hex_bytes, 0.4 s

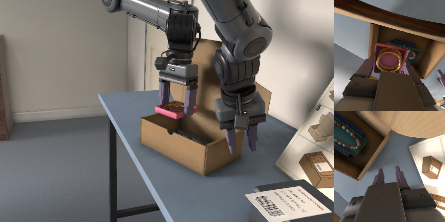R 184 298 637, 23 94 25, 97 -24 1, 34. L 39 271 802, 0 100 0, 74 0 -68, 77. Base. Camera 382, 2 33 94, 100 -5 0

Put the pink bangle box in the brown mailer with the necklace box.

800800800800800800A3F819988974800800800481800800800
